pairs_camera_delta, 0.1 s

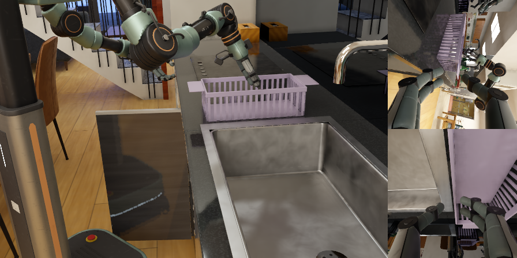R 199 -158 1313, 50 80 32, -5 -34 94, 29, tips 0 -24 146, 12 22 146, -12 22 146. L -92 -234 1588, 72 43 -55, 11 -85 -51, 34, tips 0 26 146, 12 -25 147, -12 -25 147. Camera 1086, -4 -92 -39

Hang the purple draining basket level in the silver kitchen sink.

R: position x=-1 y=-1 z=-1 grip=+1 thumb thumb_x=+0 thumb_y=+0 thumb_z=+0 index index_x=+0 index_y=+0 index_z=+0 middle middle_x=+0 middle_y=+0 middle_z=+0 | L: position x=+0 y=+0 z=+0 grip=-1 thumb thumb_x=+0 thumb_y=+0 thumb_z=+0 index index_x=+0 index_y=+0 index_z=+0 middle middle_x=+0 middle_y=+0 middle_z=+0
